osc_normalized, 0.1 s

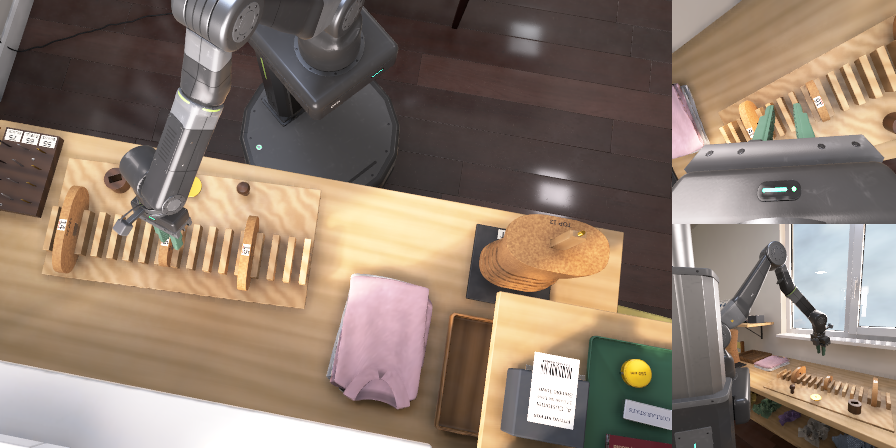R 219 -558 216, 30 -26 -92, -91 -38 -18, 26. Base. Camera 623 -439 1478, -16 14 -98, 62 78 1

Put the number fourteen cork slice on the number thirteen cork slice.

[-0.103, -0.106, -0.026, 0.036, 0.050, 0.073, 0.52, 0.000, 0.000, 0.000]
